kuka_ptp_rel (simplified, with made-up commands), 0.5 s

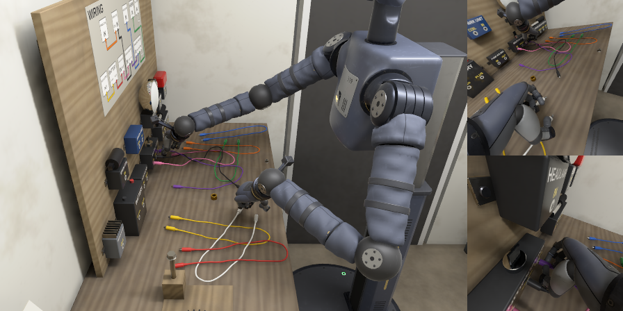R joints 50 21 -58 58 6 -82 130, 697 -297 37, 43 1 -90, 6 -100 2, 0, tips 17 40 105, 18 61 108, 6 45 63, -10 43 56, -22 42 51. L joints 11 37 -43 121 46 -60 14, 360 50 48, -23 -25 -94, -74 67 1, 15, tips 17 -25 107, 17 -68 108, 6 -43 74, -10 -40 66, -21 -39 59. Torso joints 753. Base. Camera 466 983 781, -3 -86 -51, -100 3 1

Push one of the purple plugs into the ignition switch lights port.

R: PTP_REL {A1 -0.17, A2 0.21, A3 0.05, A4 0.41, A5 0.00, A6 -0.15, A7 0.04}
R: SET_thumb({thumb_x -4.0, thumb_y -16.7, thumb_z 11.3})
R: SET_index({index_x -4.2, index_y 16.4, index_z 11.0})
L: PTP_REL {A1 0.03, A2 -0.05, A3 -0.02, A4 0.00, A5 -0.05, A6 -0.05, A7 0.04}
